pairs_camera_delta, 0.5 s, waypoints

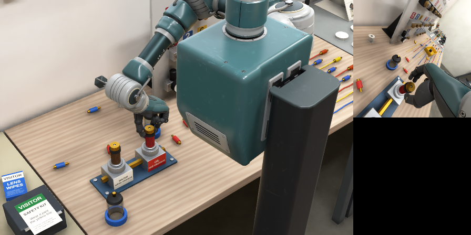R -77 29 1546, 0 78 63, 61 -50 62, 39, tips 15 20 124, 24 73 125, 6 74 125, -10 40 66, -22 39 60. Base. Camera 1136, 1 -78 -63

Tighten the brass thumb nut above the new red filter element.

position x=+1 y=+1 z=-1 rotation rx=+0.0 ry=-22.3 rz=-18.1 grip=+1 thumb thumb_x=+0 thumb_y=+0 thumb_z=+0 index index_x=+0 index_y=+0 index_z=+0 middle middle_x=+0 middle_y=+0 middle_z=+1 ring ring_x=+0 ring_y=+0 ring_z=-1 little little_x=+0 little_y=+0 little_z=+0 | base forward=+0 left=+0 turn_left=+0.0
